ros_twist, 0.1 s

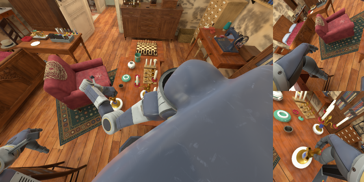R 499 -175 207, 0 0 -100, -42 -91 0, 20, tips 15 28 124, 24 63 125, 6 62 125, -10 42 56, -22 42 51. L 420 240 386, 0 0 -100, -100 0 0, 96, tips 15 12 123, 21 -106 124, 4 -106 125, -13 -107 122, -28 -104 102. Base. Head -45 57. Camera 83 -49 872, 38 -38 -84, -71 -71 0

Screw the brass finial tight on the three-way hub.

right_twist: {linear: {x: -0.002, y: 0.000, z: -0.004}, angular: {x: -0.02, y: -0.01, z: 0.23}}
right_gripper: {position: 0.005}
right_thumb: {thumb_x: -0.010, thumb_y: -0.052, thumb_z: 0.011}
right_index: {index_x: 0.008, index_y: 0.048, index_z: 0.013}
right_middle: {middle_x: 0.001, middle_y: 0.035, middle_z: 0.012}
right_ring: {ring_x: 0.000, ring_y: 0.000, ring_z: 0.000}
right_little: {little_x: 0.000, little_y: 0.000, little_z: 0.000}
left_twist: {linear: {x: 0.000, y: 0.000, z: 0.000}, angular: {x: 0.00, y: 0.00, z: 0.00}}
left_gripper: {position: 0.096}
left_thumb: {thumb_x: 0.000, thumb_y: 0.000, thumb_z: 0.000}
left_index: {index_x: 0.000, index_y: 0.000, index_z: 0.000}
left_middle: {middle_x: 0.000, middle_y: 0.000, middle_z: 0.000}
left_ring: {ring_x: 0.000, ring_y: 0.000, ring_z: 0.000}
left_little: {little_x: 0.000, little_y: 0.000, little_z: 0.000}
cmd_vel: {linear: {x: 0.000, y: 0.000}, angular: {z: 0.00}}
head: {pan: 0.00, tilt: 0.00}
